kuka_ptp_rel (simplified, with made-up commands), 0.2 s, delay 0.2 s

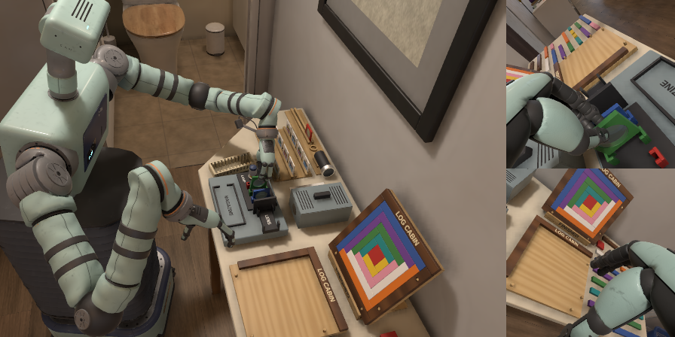R joints 47 54 9 130 163 164 145, 458 -297 259, 0 0 -100, 100 0 0, 81, tips 13 -10 103, 18 89 104, 3 90 105. L joints 65 30 -29 81 106 -94 4, 569 39 119, -12 -12 -98, -33 94 -8, 2, tips 13 -32 104, 17 -45 105, 3 -47 104. Torso joints 179. Base. Camera 553 -830 1013, -1 71 -71, 100 5 5

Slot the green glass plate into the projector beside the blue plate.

L: PTP_REL {A1 -0.17, A2 -0.18, A3 0.05, A4 -0.40, A5 -0.39, A6 0.28, A7 -0.69}
L: GRIP(0.0)
